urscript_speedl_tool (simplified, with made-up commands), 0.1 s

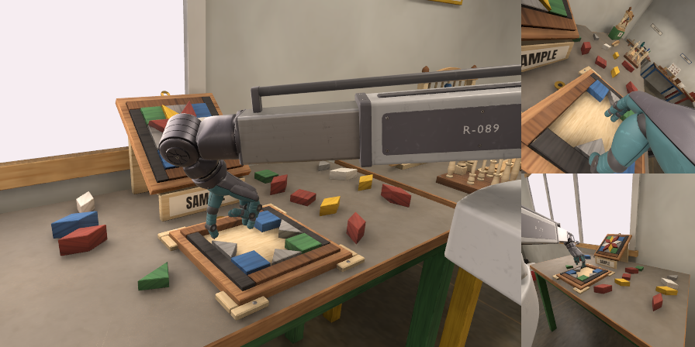R -40 373 710, 1 100 1, 79 -1 61, 65, tips 15 6 122, 24 86 123, 6 86 123, -8 30 73, -18 31 65. Base. Camera 1281, 2 34 94, 100 -5 0

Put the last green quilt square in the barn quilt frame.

speedl(in_tool([0.123, 0.187, -0.012, 0.00, -0.01, -0.25]), a=5)
rq_move(39)
set_thumb([0.000, 0.000, 0.000])
set_index([-0.002, 0.011, 0.000])
set_middle([0.000, 0.015, 0.000])
set_ring([-0.004, 0.004, 0.010])
set_little([0.000, 0.000, 0.000])
set_base([0.000, 0.000, 0.00])
